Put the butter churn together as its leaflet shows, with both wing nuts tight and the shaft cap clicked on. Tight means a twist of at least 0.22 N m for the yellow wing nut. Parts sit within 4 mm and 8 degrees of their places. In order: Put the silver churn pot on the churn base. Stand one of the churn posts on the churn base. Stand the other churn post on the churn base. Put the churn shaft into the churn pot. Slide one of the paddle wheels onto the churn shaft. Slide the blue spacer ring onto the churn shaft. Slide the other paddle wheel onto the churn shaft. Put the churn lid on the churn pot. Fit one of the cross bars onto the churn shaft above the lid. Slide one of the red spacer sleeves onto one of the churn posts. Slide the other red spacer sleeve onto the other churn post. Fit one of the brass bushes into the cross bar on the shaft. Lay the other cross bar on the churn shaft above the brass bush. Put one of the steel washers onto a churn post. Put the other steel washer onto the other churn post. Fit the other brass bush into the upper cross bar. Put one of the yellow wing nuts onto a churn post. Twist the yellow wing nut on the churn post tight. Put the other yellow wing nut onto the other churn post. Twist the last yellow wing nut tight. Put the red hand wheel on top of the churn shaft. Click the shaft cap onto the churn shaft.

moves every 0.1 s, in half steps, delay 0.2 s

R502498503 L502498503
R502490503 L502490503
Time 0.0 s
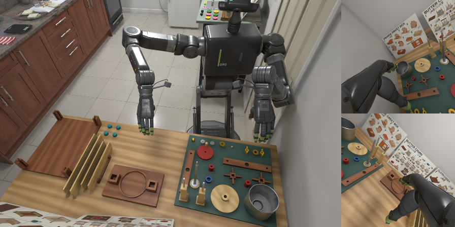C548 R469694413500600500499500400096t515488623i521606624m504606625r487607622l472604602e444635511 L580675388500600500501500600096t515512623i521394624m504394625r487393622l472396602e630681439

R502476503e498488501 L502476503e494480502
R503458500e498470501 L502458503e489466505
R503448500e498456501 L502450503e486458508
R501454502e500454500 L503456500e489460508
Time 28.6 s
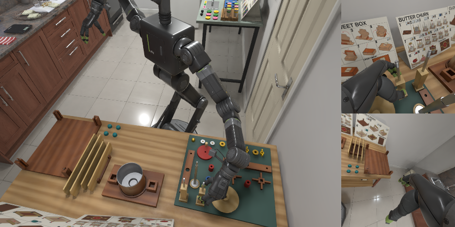C548 R382650543500600500426500433096t515488623i521606624m504606625r487607622l472604602e410617636 L526726341452587513526500597036t515479624i524429625m506429625r490460566l479461560e564693435

Lt500497500i500505500m500505500
Lt500496500i500505500m500505500
Lt499496500i500505500m500505500
Lt499496500i500505500m500505500
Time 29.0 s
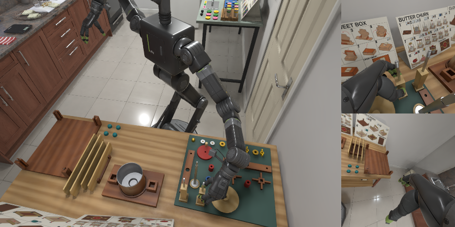C548 R382650543500600500426500433096t515488623i521606624m504606625r487607622l472604602e410617636 L526726341452587513526500597027t516476624i524435625m506435625r490460566l479461560e564693435

Lt499500500i500501500m499500500
Lt501490498i499504499m500504498r500500498l500500499
Lt502478494i498509497m499508496r500500497l500500498
Lt503471490i498513495m500513494l501500497
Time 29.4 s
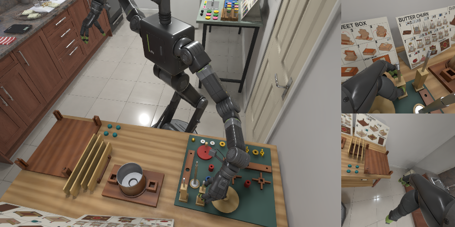C548 R382650543500600500426500433096t515488623i521606624m504606625r487607622l472604602e410617636 L526726341452587513526500597023t515475624i524437626m506437625r490460566l479461559e564693435

Lt503473490r500500497
Lt503473490i498515495m499515494r500500497l501499497
Lr500500497
Lr500500497l500500498
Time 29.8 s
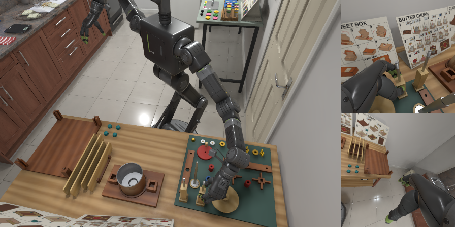C548 R382650543500600500426500433096t515488623i521606624m504606625r487607622l472604602e410617636 L526726341452587513526500597020t515472624i524437625m507437625r490460562l479461556e564693435

Lr500500497l500500498
hold
L498496501
L498478501m500514494r500499498l500499498
L497454500
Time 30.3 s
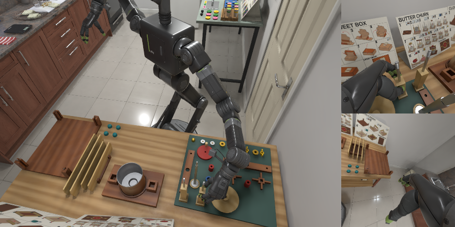C548 R382650543500600500426500433096t515488623i521606624m504606625r487607622l472604602e410617636 L526726341452587513526500597020t515472624i523437625m506437625r490460559l479460553e564693435

L497424495
L493406490r500499499l500499499
L482406471
L466414453
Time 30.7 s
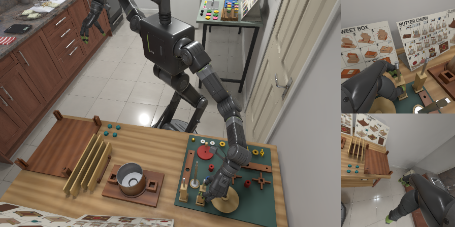C548 R383650543500600500426500433096t515488623i521606624m504606625r487607622l472604602e410617636 L526714340452587513526500597020t515472624i523437625m507437625r490459557l478459551e566689433

L445420446r499499499l500499500
L428418453
L415418470500498500500
L409420489
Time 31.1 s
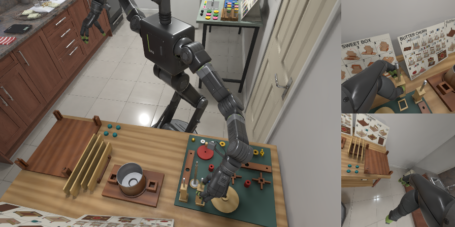C548 R382650542500600500426500433096t515488623i521606624m504606625r487607622l472604602e410616636 L519700332452587513526500597020t515472624i523437625m507437625r490458556l478458551e561677421

L400432505
L396446515
L389472527500498500500
L387490534
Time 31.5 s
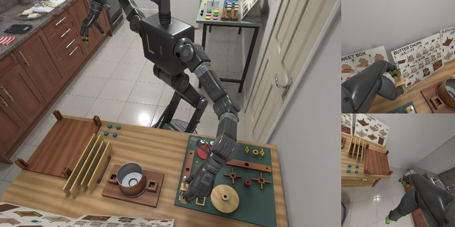C548 R382650542500600500426500433096t515488623i521606624m504606625r487607622l472604602e410617636 L501686330452587513525500597020t515472624i523437625m507437625r490458556l478458551e553673415

L384504541
L383506546498498501500e465522495
L385508552
L387506555
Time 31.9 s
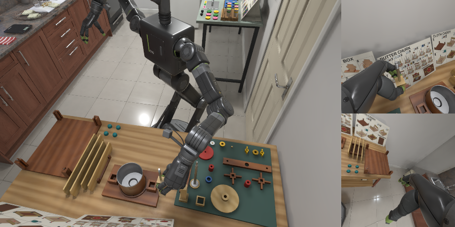C548 R382650542500600500426500433096t515488623i521606624m504606625r487607622l472604602e410617636 L476685338452587512524500597020t515472624i523437625m507437625r490458556l478458551e546677414

L390506556
L388508557
L390510559500498500500
L391508560
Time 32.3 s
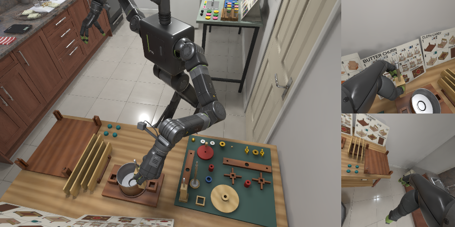C548 R382650542500600500426500433096t515488623i521606624m504606625r487607622l472604602e410617636 L457686347452587512523500597020t515472624i523437625m507437625r490458556l478458551e536681413

L395508562
L396508564
L402510559
L413514554500498500500
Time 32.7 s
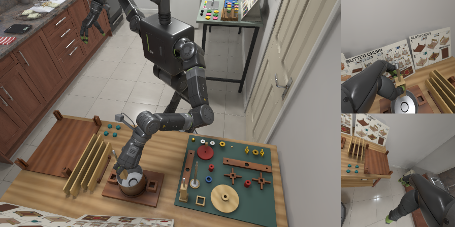C548 R382650542500600500426500433096t515488623i521606624m504606625r487607622l472604602e410617636 L436688359452587511522500597020t515472624i523437625m507437625r490458556l478458551e523685414

L439526538
L465546523
L487574509
L497592502501500502500
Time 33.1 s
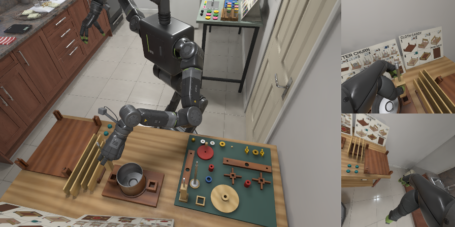C548 R382650543500600500426500433096t515488623i521606624m504606625r487607622l472604602e410617636 L421692368452587511522500598020t515472624i523437625m507437625r490458556l478458551e513689416

L502586499
L502562499e514518512
L501532502
hold
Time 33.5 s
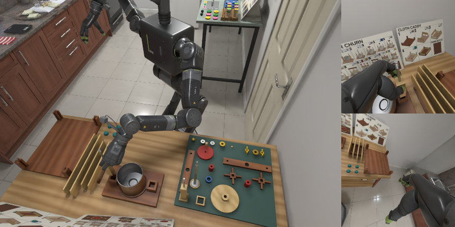C548 R382650542500600500426500433096t515488623i521606624m504606625r487607622l472604602e410617636 L420708369451587511521500598020t515472624i523437625m507437625r490458556l478458551e516695420

hold
hold
L502498499
hold
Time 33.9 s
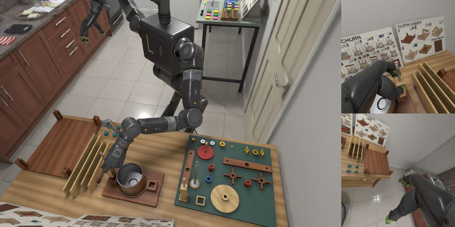C548 R382650543500600500426500433096t515488623i521606624m504606625r487607622l472604602e410617636 L419711369451587511521500598020t515472624i523437625m507437625r490458556l478458551e516695421

L503498498
L506498498
hold
hold
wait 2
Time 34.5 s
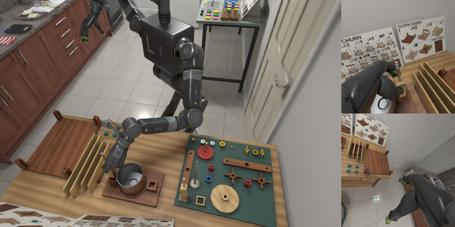C548 R382650543500600500426500433096t515488623i521606624m504606625r487607622l472604602e410617636 L420711369451587511521500598020t515472624i523437625m507437625r490458556l478458551e517695420

L499504498
L498508497502502499500
L498512497
L498510497
L499510498499500498500
L500510500
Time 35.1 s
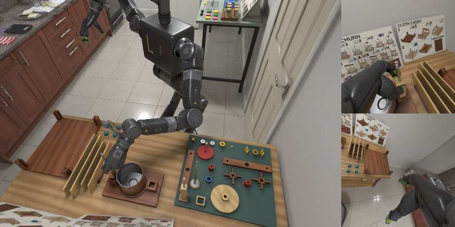C548 R382650543500600500426500433096t515488623i521606624m504606625r487607622l472604602e410617636 L420713369452587512522499597020t515472624i523437625m507437625r490458556l478458551e516695421

L500510500
L500512500
L502510499
L502510499
